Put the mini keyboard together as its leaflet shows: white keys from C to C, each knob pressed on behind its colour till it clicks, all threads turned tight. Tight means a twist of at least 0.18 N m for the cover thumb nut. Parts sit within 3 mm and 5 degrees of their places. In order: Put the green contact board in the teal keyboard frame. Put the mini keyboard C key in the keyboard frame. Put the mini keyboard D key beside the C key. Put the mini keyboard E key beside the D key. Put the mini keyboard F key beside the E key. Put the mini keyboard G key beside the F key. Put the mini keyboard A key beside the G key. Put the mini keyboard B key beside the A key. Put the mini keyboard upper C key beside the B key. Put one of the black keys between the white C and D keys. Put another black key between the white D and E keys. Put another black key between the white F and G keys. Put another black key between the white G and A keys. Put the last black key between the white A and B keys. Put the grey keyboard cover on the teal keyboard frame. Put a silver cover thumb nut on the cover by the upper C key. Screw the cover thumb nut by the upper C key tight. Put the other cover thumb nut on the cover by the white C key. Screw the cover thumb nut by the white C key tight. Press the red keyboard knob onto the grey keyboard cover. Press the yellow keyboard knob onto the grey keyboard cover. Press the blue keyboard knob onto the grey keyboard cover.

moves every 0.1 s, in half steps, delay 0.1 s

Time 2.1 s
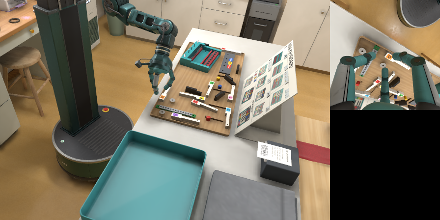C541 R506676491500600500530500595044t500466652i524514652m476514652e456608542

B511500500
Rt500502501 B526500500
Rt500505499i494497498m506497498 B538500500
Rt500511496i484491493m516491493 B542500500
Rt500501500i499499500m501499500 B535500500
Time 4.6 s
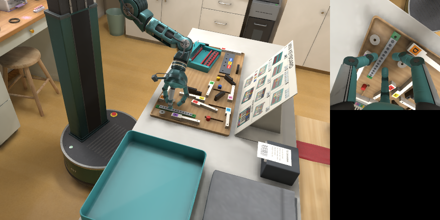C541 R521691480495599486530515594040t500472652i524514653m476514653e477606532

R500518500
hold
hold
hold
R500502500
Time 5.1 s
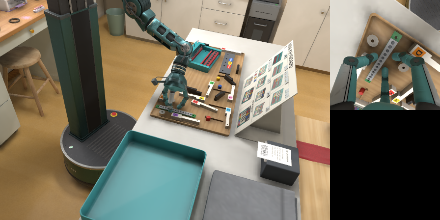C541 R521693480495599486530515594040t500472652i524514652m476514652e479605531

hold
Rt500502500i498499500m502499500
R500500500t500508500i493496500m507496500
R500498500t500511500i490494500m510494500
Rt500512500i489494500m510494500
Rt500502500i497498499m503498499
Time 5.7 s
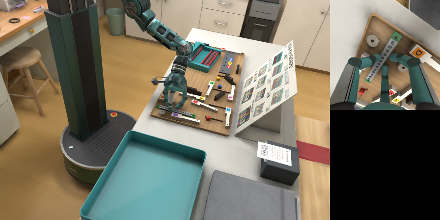C541 R521693480495599486530515594023t500481652i517510653m483510653e479605531

Rt500505497i492496496m508496496
Rt500510495i487493493m512493493
Rt500511495i487492493m513492493
hold
Ri491495495m508495496
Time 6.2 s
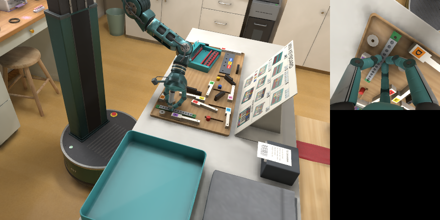C541 R522692480495599486530515594007t500482653i508504649m492504649e479605531

hold
Rt500514494
hold
hold
hold
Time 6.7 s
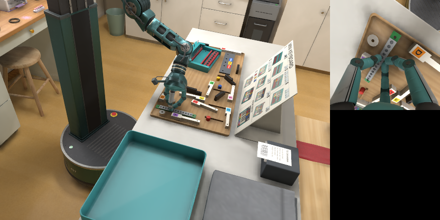C541 R522692480495599486530515594006t500482653i507504649m493504649e479605531

hold
R500498500
R500492500
R500484500
R500478500
R500464500
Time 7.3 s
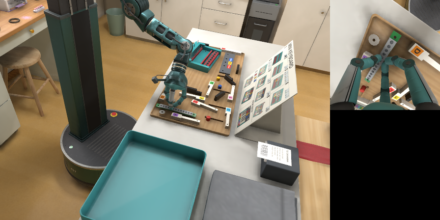C541 R522689480495599486530515594006t500482653i507504649m493504649e476606532

R500448500
R498448501
R499454498
R499474498
R500492500
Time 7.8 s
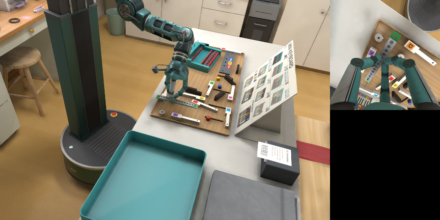C541 R521677480496599486530515594006t500482653i507504649m493504649e472609534

hold
hold
R500496500
R500486500e500486500
R500478500e500474500
R500480500e502476499
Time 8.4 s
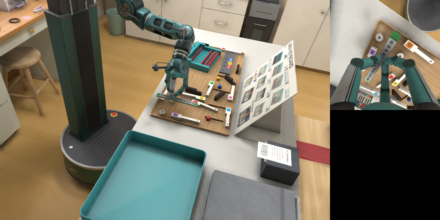C541 R521674480495599486530515594006t500482653i507504649m493504649e472606534

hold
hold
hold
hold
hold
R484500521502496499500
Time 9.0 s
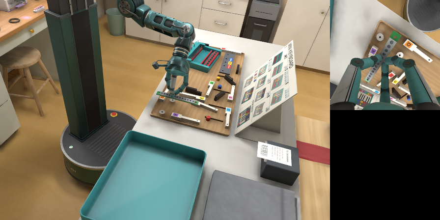C541 R521674480495599486530515594006t500482653i507504649m493504649e472605534

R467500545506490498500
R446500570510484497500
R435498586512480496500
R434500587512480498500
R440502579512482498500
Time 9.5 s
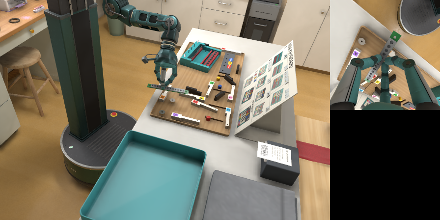C541 R509673497499600493518507598006t500482653i507504649m493504649e455612544

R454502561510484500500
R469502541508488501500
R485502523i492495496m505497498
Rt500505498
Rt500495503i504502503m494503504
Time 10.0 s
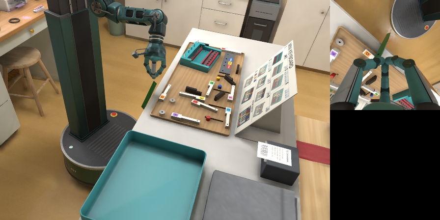C541 R500674510500600500507500600000t500491650i507504650m495503648e440614551

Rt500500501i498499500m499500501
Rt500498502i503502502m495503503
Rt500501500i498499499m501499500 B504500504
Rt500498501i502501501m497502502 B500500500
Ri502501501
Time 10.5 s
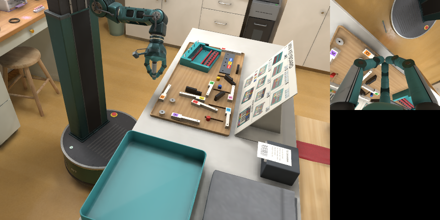C541 R501674509500600500507500600004t500489652i508505651m492505651e440614551

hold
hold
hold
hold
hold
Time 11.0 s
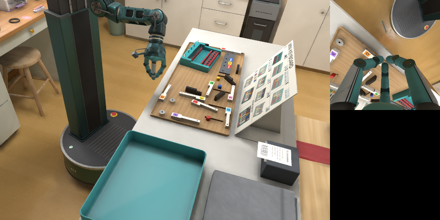C541 R500674509500600500508500600008t500487652i510506652m490506652e440614551

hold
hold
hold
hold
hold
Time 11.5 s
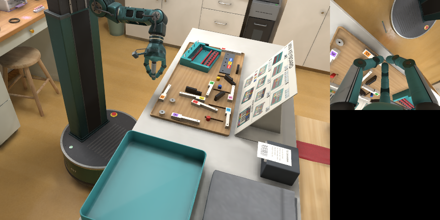C541 R500674509500600500508500600008t500487652i510506652m490506652e440614551

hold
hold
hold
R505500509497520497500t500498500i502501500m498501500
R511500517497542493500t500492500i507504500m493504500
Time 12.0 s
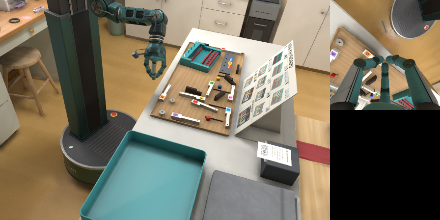C541 R500674510501600499514501599009t500487652i511506652m489506652e440614551

R517500525498562488500t500487500i511507500m489507500
R522500531500578484500t500487500i512507500m488507500
R523498535504586479500
R525498537504588473500
R523498535509586467500
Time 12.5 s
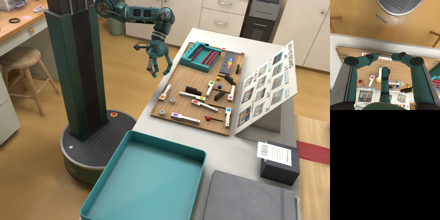C541 R506673519516598493576492565039t500472652i524514652m476514652e446614550

R520498535514584460500
R519498533520584461500
R522498534525582464500
R525498534531582472500
R529500536538584480500
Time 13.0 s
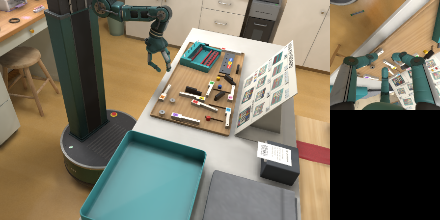C541 R513673528540591488590459489040t500472652i524514652m476514652e442614551

R529502536542584492500
R529502533544582503500
R529504533544580516500
R530504530544578523500
R530504530540580527500
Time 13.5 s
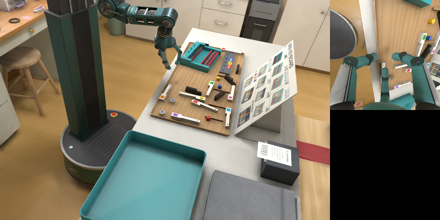C541 R520674538525597496553483417040t500472652i524514652m476514652e452613547

R530502530535582528500
R526502533530584522500
R526502533524588517500
R525502534518592513500
R525502534516592510500
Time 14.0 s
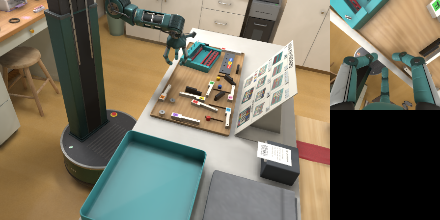C541 R526675546508599509484510402040t500472652i524514652m476514652e457611545

R524504532509584505500
R521502529506576501500
R516502523502560496500
R513500516499544496500
R506500508500524497500
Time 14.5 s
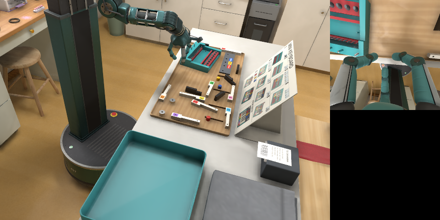C541 R532675554510599510425514436040t500472652i524514652m476514652e449613549

hold
hold
hold
hold
hold
B500500496
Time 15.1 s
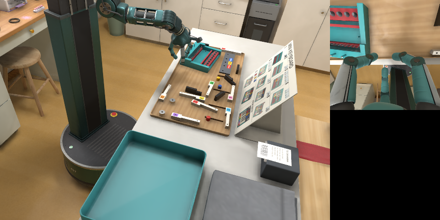C541 R532675555512599510421515441040t500472652i524514652m476514652e447613550

B500500490
B500500482
B500500474
B500500467
R499500498 B500500461
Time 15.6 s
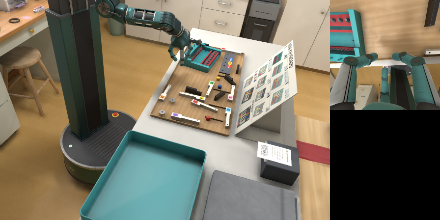C541 R532675548513599509417515446040t500472652i524514652m476514652e446613549

B500500454
B500500448
B500500443
R500500497 B500500438
B500500433
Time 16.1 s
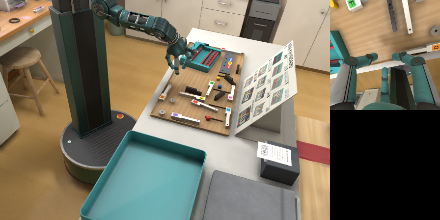C541 R526675524514599506408515465040t500472652i524514652m476514652e442613544

B500500429
B500500426
B500500423
B500500420
B500500418
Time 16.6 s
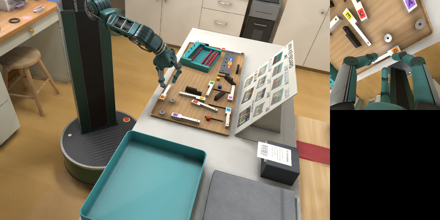C541 R510675496515599502401515493040t500472652i524514652m476514652e436613539

B500500417
B500500417
B500500418
B500500419
B500500420
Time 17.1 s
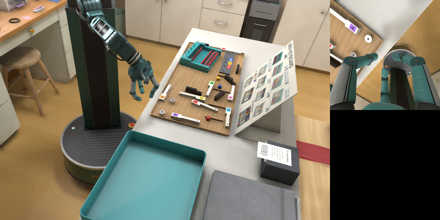C541 R488675474515599497403515521040t500472652i524514652m476514652e429613536

B500500422
B500500425
B500500429
B500500433
B500500438
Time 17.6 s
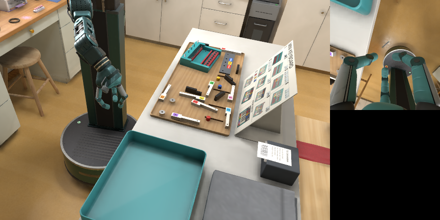C541 R457675458513599493415515550040t500472652i524514652m476514652e420613535

B500500444
B500500449
B500500455
B500500461
B500500468
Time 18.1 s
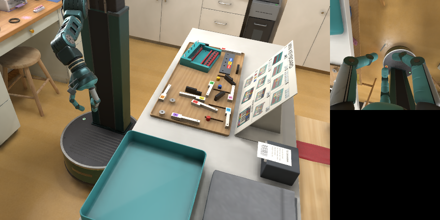C541 R437675453512599490426515565040t500472652i524514652m476514652e415613536

R503498500 B500500475
B500500483
B500500490
B499500497
B491500500
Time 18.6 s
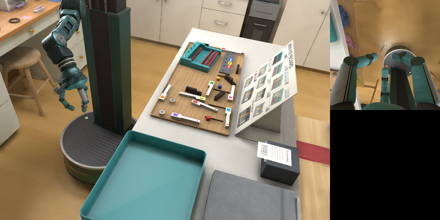C541 R431675452511599490430515569040t500472652i524514652m476514652e413613536

B479500501
B467500500
R505496509 B456500500
B447500500
B441500500
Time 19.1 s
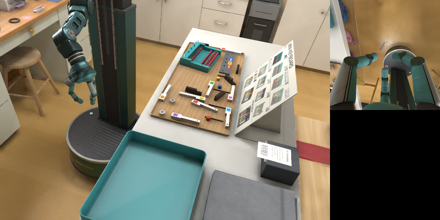C541 R439675470511599490430515569040t500472652i524514652m476514652e422613554

B439500500
B439500500
B441500500
B446500500
B455500500
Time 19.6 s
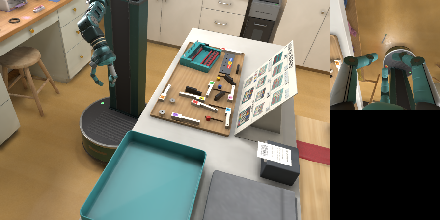C541 R452675497511599489430515569040t500472652i524514652m476514652e433613578

B466500500
B478500500
B490500500
hold
hold
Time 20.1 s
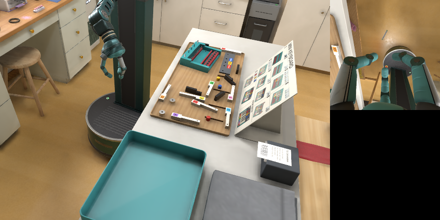C541 R458675509511599489430515569040t500472652i524514652m476514652e440613593

hold
hold
hold
R501500502
R499506498
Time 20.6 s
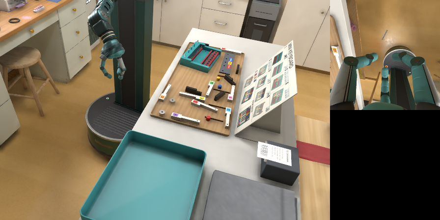C541 R458675509511599489430515569040t500472652i524514652m476514652e440613593

R499514498e500512500
R499518498e500522500
R500524500e500528500
R501530502e500532500
R501536502e500538500
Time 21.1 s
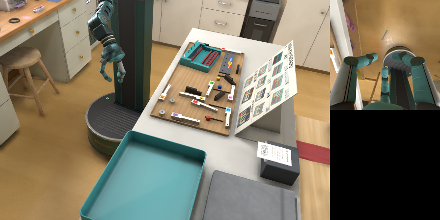C541 R458680509511599490430515569040t500472652i524514652m476514652e440617593

R500542500e500540500
R499548498e500540500
R499550498e499540498
R500542500e500540500
R501540502e500540500
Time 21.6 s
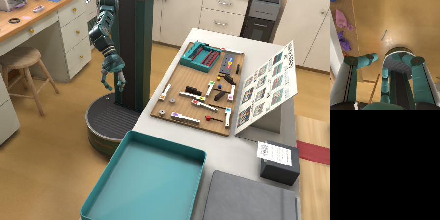C541 R458693509511599490430515569040t500472652i524514652m476514652e440628593

R501540502e500540500
R500540500e500540500
R500540500e500540500
R500538500e500540500
R500540500e500540500
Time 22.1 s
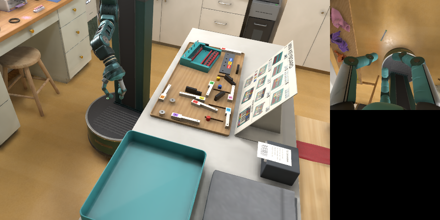C541 R458705509511599490430515569040t500472652i524514652m476514652e440641593

R500540500e500540500
R500540500e500540500
R500538500e500540500
R500538500e500540500
R500538500e500540500
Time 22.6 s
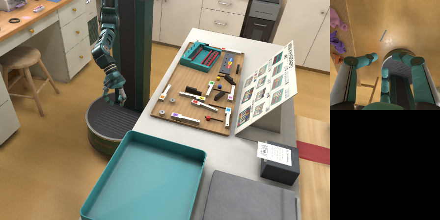C541 R458715509511599490430515569040t500472652i524514652m476514652e440650593

R500538500e500540500
R500542500e500540500
R500542500e500540500
R500540500e500540500
R500538500e500540500
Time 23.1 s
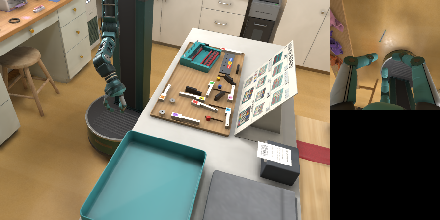C541 R458726509511599490430515569040t500472652i524514652m476514652e440661593

R500538500e500540500
R498538501e500540500
R500542500e500540500
R500542500e500540500
R500538500e500540500
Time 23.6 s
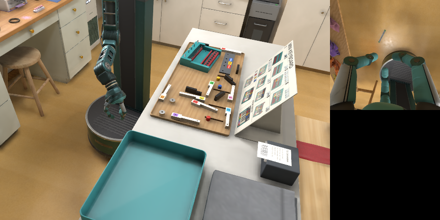C541 R458738509511599490430515569040t500472652i524514652m476514652e440675593

R500538500e500540500
R500538500e500540500
R500540500e500540500
R500540500e500540500
R500540500e500540500
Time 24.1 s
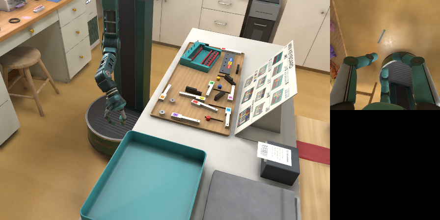C541 R458749509511599490430515569040t500472652i524514652m476514652e440686593

R500538500e500540500
R500540500e500540500
R500542500e500540500
R500540500e500540500
R500538500e500540500
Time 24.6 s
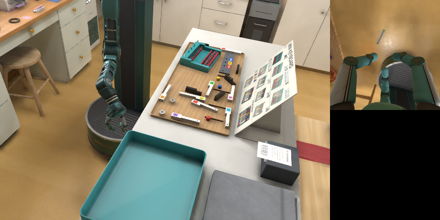C541 R458759509511599490430515569040t500472652i524514652m476514652e440695593

R500540500e500540500
R500540500e500540500
R500536500e500540500
R500532500e500540503
R500528500e500538503
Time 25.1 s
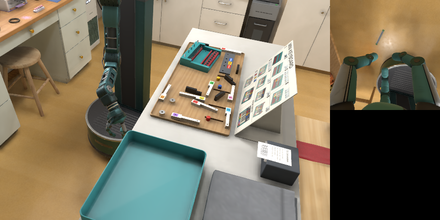C541 R458771509511599490430515569040t500472652i524514652m476514652e440708593

R500520500e501528502
R500514500e500516500
hold
hold
hold
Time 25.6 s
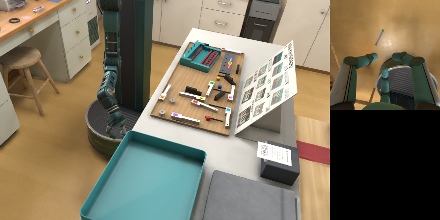C541 R458774509511599490430515569040t500472652i524514652m476514652e440712593

R500504500
R500508500e500508500
R500514500e500516500
R500520500e500522500
R500526500e500526500
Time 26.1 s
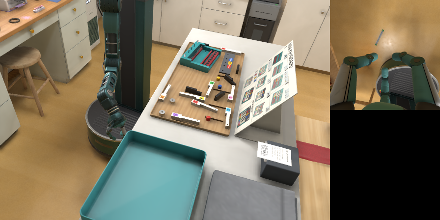C541 R458777509511599490430515569040t500472652i524514652m476514652e440715593

R500532500e500532500
R500540500e500538500
R500544500e500540500
R500548500e500540500
R500550500e500540500
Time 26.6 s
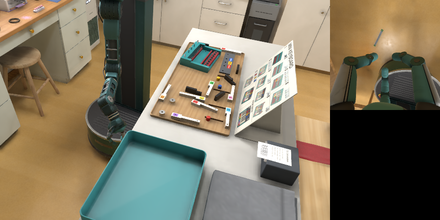C541 R458788509511599490430515569040t500472652i524514652m476514652e440725593

R500544500e500540500
R500540500e500540500
R500540500e500540500
R500540500e500540500
R500538500e500540500
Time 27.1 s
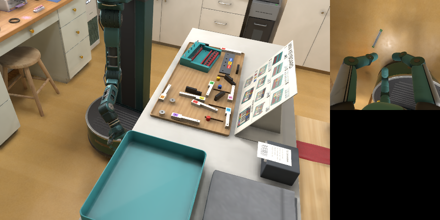C541 R458800509511599490430515569040t500472652i524514652m476514652e440736593

R500538500e500540500
R498538501e500540500
R500542500e500540500
R500540500e500540500
R500538500e500540500
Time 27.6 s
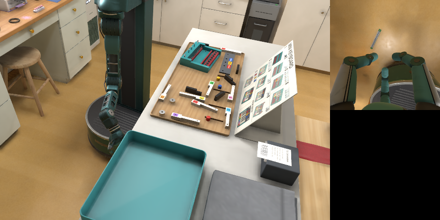C541 R458811509511599490430515569040t500472652i524514652m476514652e440747593

R500542500e500540500
R500542500e500540500
R500538500e500540500
R500538500e501540502
R500540500e501540502
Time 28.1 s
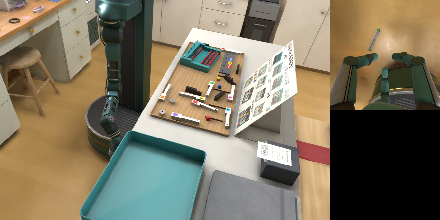C541 R458822509511599490430515569040t500472652i524514652m476514652e440758593

R500538500e500540500
R500542500e500540500
R500542500e500540500
R500538500e500540500
R500536500e501540502
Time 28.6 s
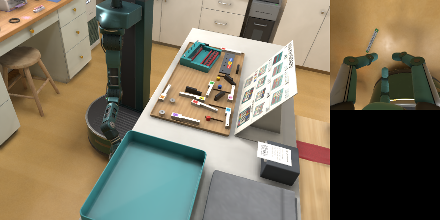C541 R458833509511599490430515569040t500472652i524514652m476514652e440770593

R500542500e500540500
R500540500e500540500
R500540500e500540500
R500538500e501540502
R500540500e501540502
